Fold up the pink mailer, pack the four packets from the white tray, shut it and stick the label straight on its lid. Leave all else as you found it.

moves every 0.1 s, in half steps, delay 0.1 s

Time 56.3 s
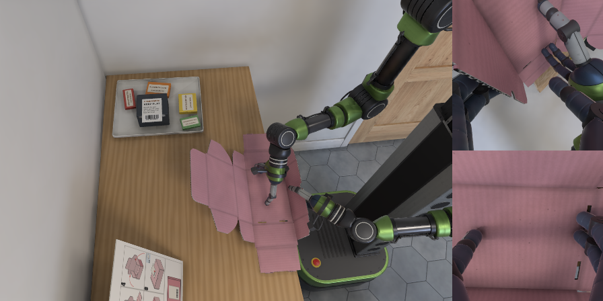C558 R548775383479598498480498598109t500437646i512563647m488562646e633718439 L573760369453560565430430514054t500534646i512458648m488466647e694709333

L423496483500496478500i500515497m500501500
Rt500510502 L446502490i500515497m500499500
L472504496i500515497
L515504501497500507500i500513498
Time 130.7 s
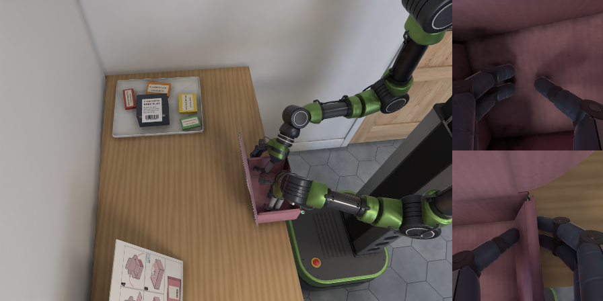C558 R541769402442581493488500599015t500484642i512516644m488516645e654717445 L553776370477597497514507599021t500516642i512477647m488479644e646718334

hold
R497502501500500500500
hold
hold
Rt500515494i500487496m500486495
R497500501500500500500
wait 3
Rt500512496i500489497m500489496
Rt500505499i500496499m500496499
Rt500499500i500501500m500501500
R498502499t500498500i500502500m500502500
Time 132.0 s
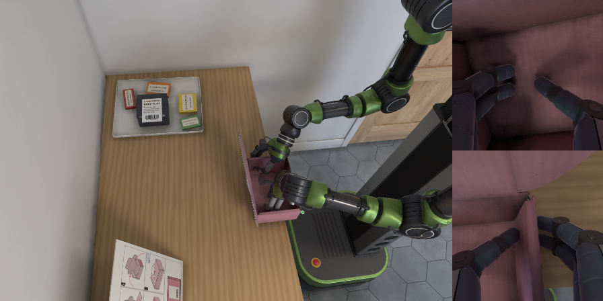C558 R541768402441580493488500599016t500483642i512516645m488516645e654717445 L553776370477597497514507599021t500516642i512477647m488479644e646718334

Rt500497500i500503500m500503500
hold
hold
hold
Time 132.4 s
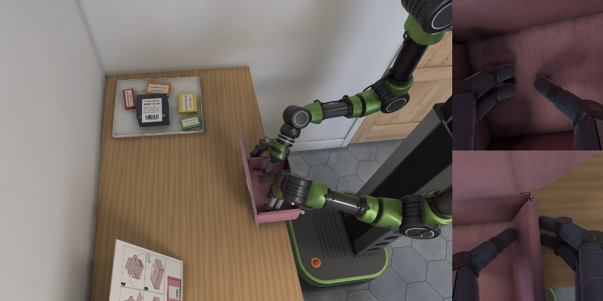C558 R541768402441580493488500599022t500480642i512519645m488519646e654717445 L553776370477597497514507599021t500516642i512477647m488479644e646718334

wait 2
R499504502
R499514504499500497500t500501499
R498526506500502496500
R498526506
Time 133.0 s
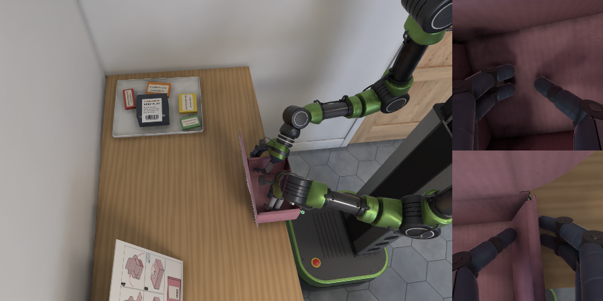C558 R541769402442581493488500599023t500479642i512519645m488519646e654717445 L553776370477597497514507599021t500516642i512477647m488479644e646718334

hold
R499510504501500498500
Rt500503500
hold
hold
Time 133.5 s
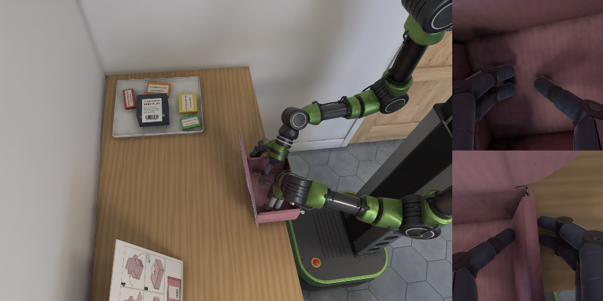C558 R540771402443582493488500599024t500478642i512519645m488519646e653718445 L553776370477597497514507599021t500516642i512477647m488479644e646718334

Rt500494503i500496502m500495501
Rt500493503i500492502m500491501
Ri500491502m500491501
Rt500504500i500501499m500500499
Rt500514497i500498497m500497497
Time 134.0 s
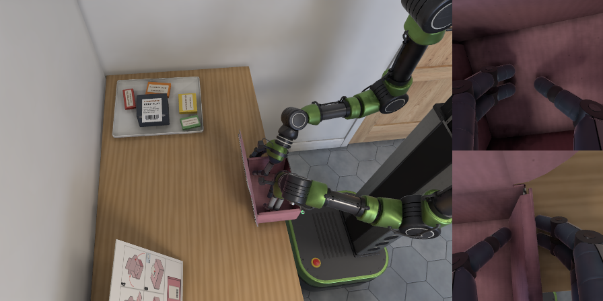C558 R540772403443582493489500599025t500472645i512514647m488514647e653718445 L553776370477597497514507599021t500516642i512477647m488479644e646718334

Rt500522492i500493494m500492494
Rt500522491i500488494m500487494
Rt500522492i500486495m500484494
Rt500520493i500486495
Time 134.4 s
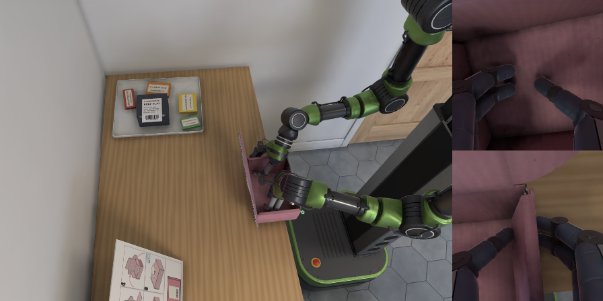C558 R540772402443582493488500599020t500478644i512515645m488515645e653718445 L553776370477597497514507599021t500516642i512477647m488479644e646718334

Ri500486495
Rt500517494i500485495m500484494
Ri500485494m500484493
Ri500485494m500484493
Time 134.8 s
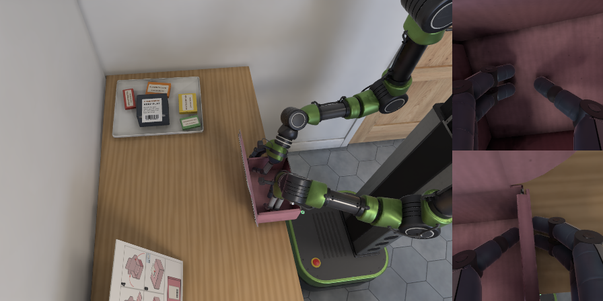C558 R540772403443582494489500599007t500487642i512511644m488511645e653718445 L553776370477597496514507599021t500516642i512477647m488479644e646718334

Rt500511496i500485494m500483493
hold
hold
Ri500485493
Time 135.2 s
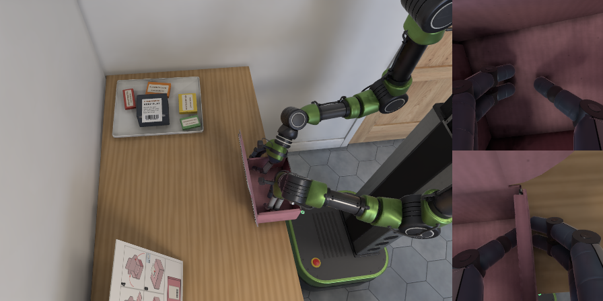C558 R540772403443582494489500599004t500489642i512510645m488510645e653718445 L553776370477597496514507599021t500516642i512477647m488479644e646718334

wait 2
R502506494505498510500
R502512494509498521500t500508496i500487494m500485493
R502520494515498529500t500507497m500486494
R500524494516498530500t500506498i500488495m500488495
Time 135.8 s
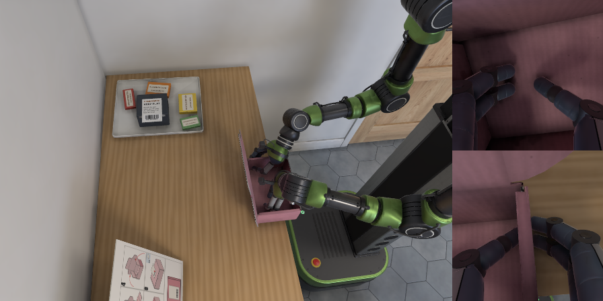C558 R540773403438578496488496599004t500489642i512510645m488509645e654717445 L553776370477597496514507599021t500516642i512477647m488479644e646718334

R500522494513498522500t500505498i500489495m500489496
Rt500505499
Rt500507498i500492497m500492498
R500518496
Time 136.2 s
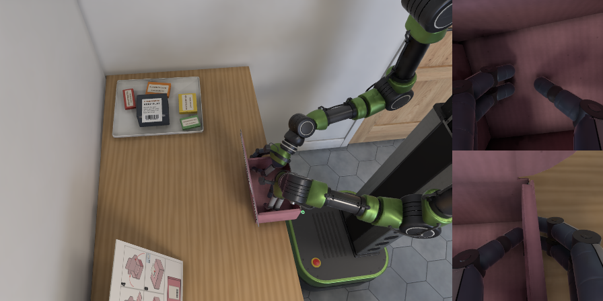C558 R540773403429571500489488599004t500488642i512511645m488509644e657717448 L553776371477597496514507599021t500516643i512477647m488478644e646718334

hold
hold
R499512497 L504500500t500508503m500499502
R501506498 L504478500500500500500t500509503i500499500m500498502
R502502501500500500500 L505452498501500503500t500509503i500498500m500497502
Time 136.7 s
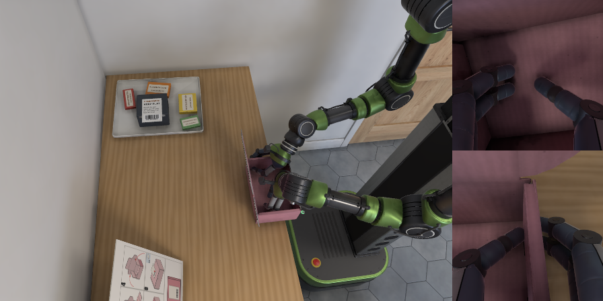C558 R540773403429571501489488599004t500490642i512512645m488510645e657717448 L553776371477597496514507599022t500517643i512477647m488478645e646718334

R502498501 L506428496500500504500t500507501i500497500m500497501
R504498501500502500500 L517408489m500497500
R506498500 L530398484m500498500
R506498500499504502500 L536390479
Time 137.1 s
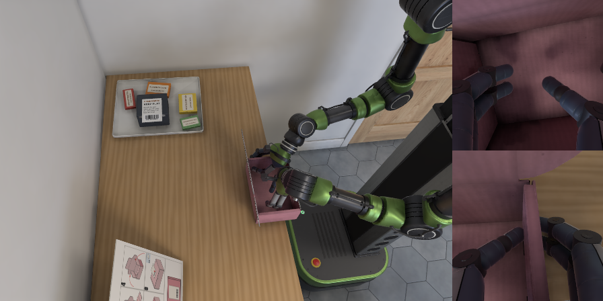C558 R540773403430571501489488599005t500489642i512511645m488510645e658717448 L554767370476597497514507599034t500526645i512475647m488475647e648719333

R508498501499504502500t500508497i500490497m500490497 L538394478
L530422484
Rm500490496 L519454490
R502500501500502500500t500510496i500490496
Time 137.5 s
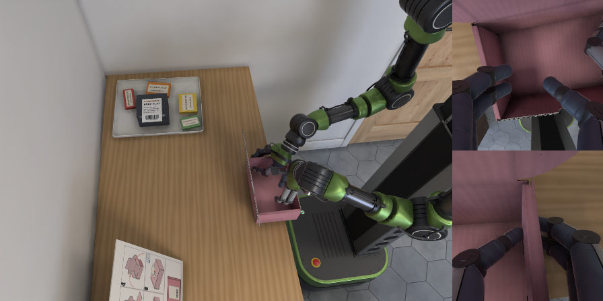C558 R541773403429571502491488599005t500488643i512511646m488509646e659716448 L559750367475597497514507599036t500527645i512474647m488474646e651719332

hold
hold
hold
hold
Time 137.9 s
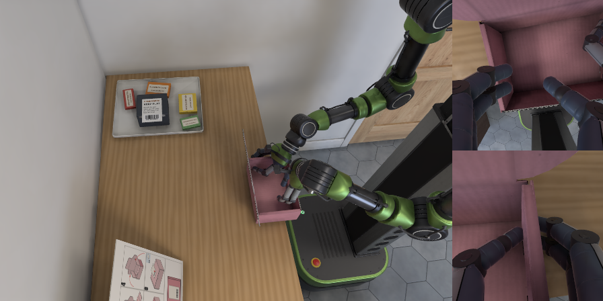C558 R541773403430571503492488599004t500488643i512511646m488509646e659716449 L560748366476597497514507599036t500527645i512474647m488474646e651719332

B506495500
B515485501
B525475502
B534467502
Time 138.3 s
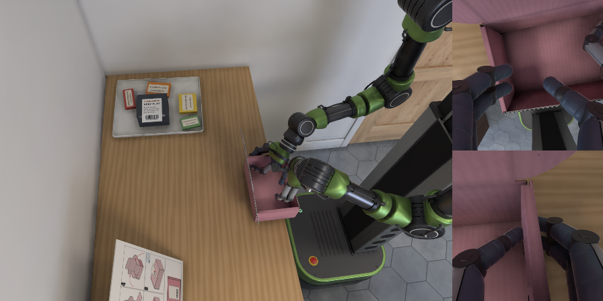C558 R538772406429571503492487599004t500488643i512510646m488509646e656716451 L557748368475597497514506599036t500527645i512474647m488474646e648719335

L490504509 B540461502
B542458503
B542459503
B539463502
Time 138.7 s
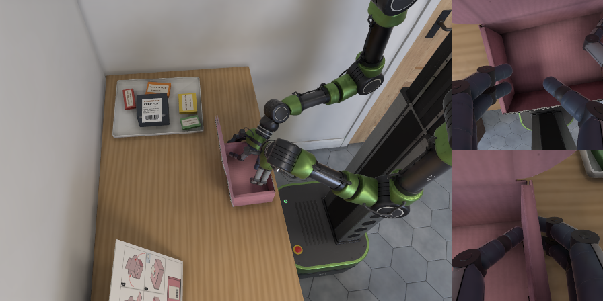C558 R516773421430571502491488599004t500488643i512510646m488509646e637716465 L536748384476597496513507599036t500527645i512474647m488474646e630719348

B533469502
B524477502
B514486501
hold
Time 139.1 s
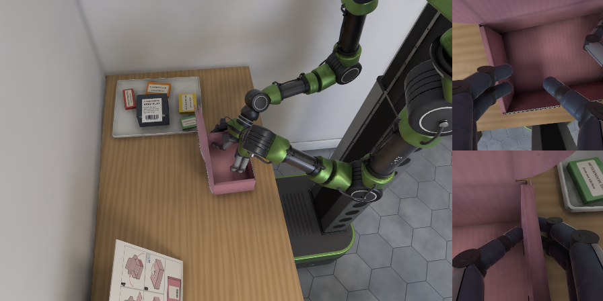C558 R502773430430571501490488599004t500488643i512510646m488509646e620716477 L521748394476597496512507599036t500527645i512474647m488474646e615719360

hold
hold
hold
hold
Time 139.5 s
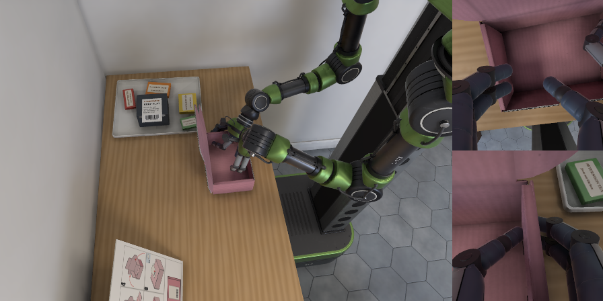C558 R503773430429571502490488599004t500488643i512510646m488509646e619716478 L522748393476597496512507599036t500527645i512474647m488474646e614719361

hold
hold
hold
hold
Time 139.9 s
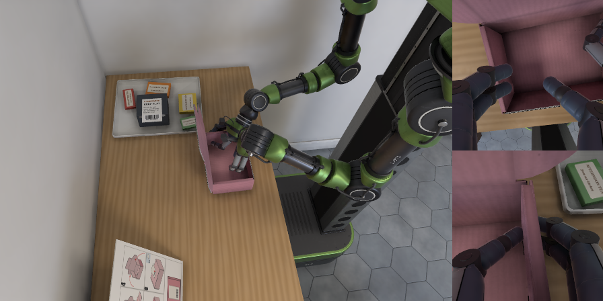C558 R502773431430571501490488599004t500488643i512510646m488509646e619716477 L521748394476597496512507599036t500527645i512474647m488474646e613719361

hold
hold
hold
Rt500506498i500494498m500494498 Lt500507500i500493500m500493500
Rt500501500i500499500m500499500 Lt500515500i500485500m500484500
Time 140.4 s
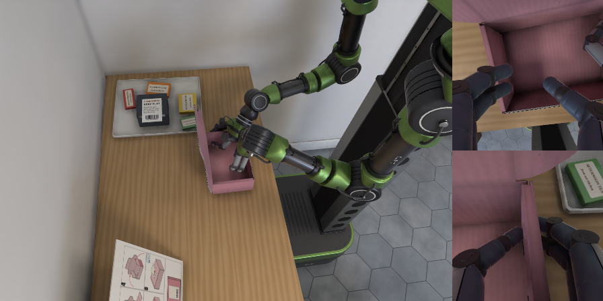C558 R502773431430571502490488599004t500488643i512510646m488509646e619716477 L521748394476597496512507599036t500527645i512474647m488474646e613719361

Rt500499500i500501500m500501500 Lt500523500i500477500m500477500
Rt500497500i500503500m500503500 Lt500526500i500473500m500473500
Rt500496500i500504500m500504500 Lt500527500i500475500m500476500
Rt500493501i500508500m500509500 Lt500518500i500478499m500478499
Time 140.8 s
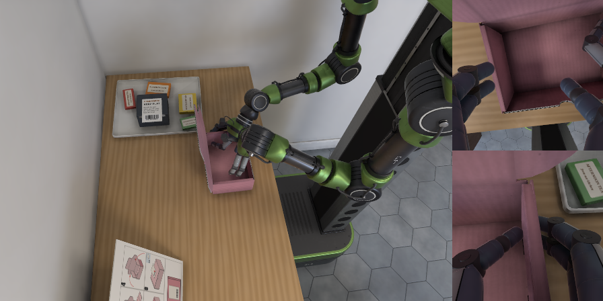C558 R502773431430571502490488599009t500486643i512513646m488511646e619716478 L521748394476597496512507599085t500552646i512450647m488449647e613719361

Rt500481501i500516500m500517500 Lt500513499
Rt500475502i500523500m500522500
Rt500471501i500526500m500528500
Rt500471501i500529500m500530500 Lm500499500
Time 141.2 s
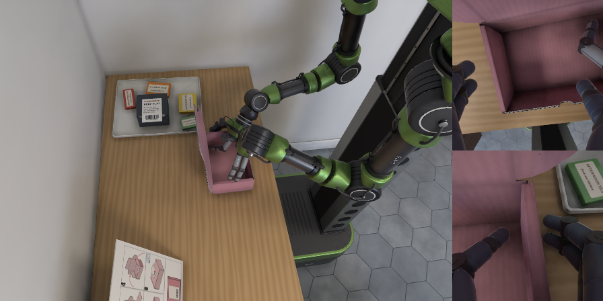C558 R502773431430571502490488599046t500466645i512530647m488529647e619716477 L521748394476597496512507599119t500568645i512433646m488432646e613719361

Rt500475500i500529500m500531500 Lt500501500
Rt500482500
Ri500512499
hold
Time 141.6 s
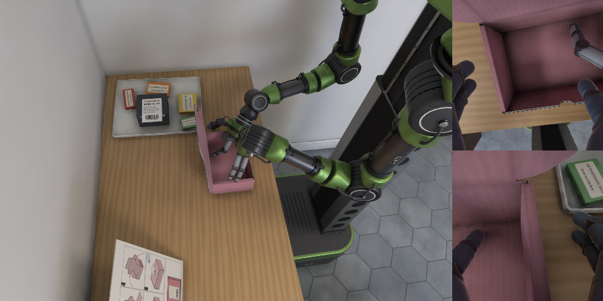C558 R502773431430571502490488599106t500438646i512560647m488561647e619716477 L521748394476597496512507599120t500569645i512432646m488432646e613719361

hold
Ri500501500
R506488500 L503498499
R516466502 L501496498
R526442504 L501494496502500501500
